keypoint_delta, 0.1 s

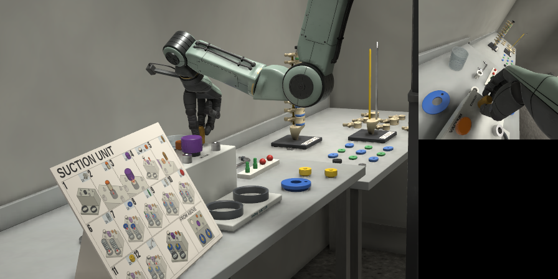R -42 384 1864, -3 100 -1, 49 2 87, 19, tips 19 35 149, 31 74 150, 7 73 149, -13 51 67. Base. Camera 568, -1 22 98, 100 4 0

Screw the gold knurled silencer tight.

R501500502508500491493500507t498502499i500501500m500502500r500500500 B500500500
